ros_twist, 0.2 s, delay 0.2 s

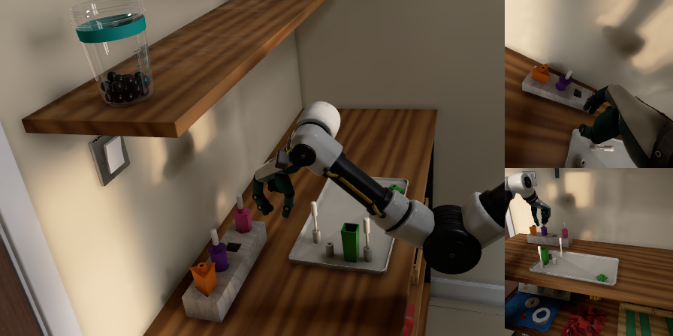R 589 -257 173, 1 3 -100, 94 -34 0, 28, tips 15 26 124, 23 68 125, 6 68 125, -9 40 66, -21 39 59. Base. Camera 330 637 758, 28 -84 -46, -96 -25 -14

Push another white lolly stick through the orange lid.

twist: {linear: {x: -0.208, y: -0.068, z: -0.022}, angular: {x: -0.03, y: -0.01, z: 0.15}}
gripper: {position: 0.028}
thumb: {thumb_x: 0.000, thumb_y: 0.000, thumb_z: 0.000}
index: {index_x: 0.000, index_y: 0.000, index_z: 0.000}
middle: {middle_x: 0.000, middle_y: 0.000, middle_z: 0.000}
ring: {ring_x: 0.000, ring_y: 0.000, ring_z: 0.000}
little: {little_x: 0.000, little_y: 0.000, little_z: 0.000}
cmd_vel: {linear: {x: 0.000, y: 0.000}, angular: {z: 0.00}}
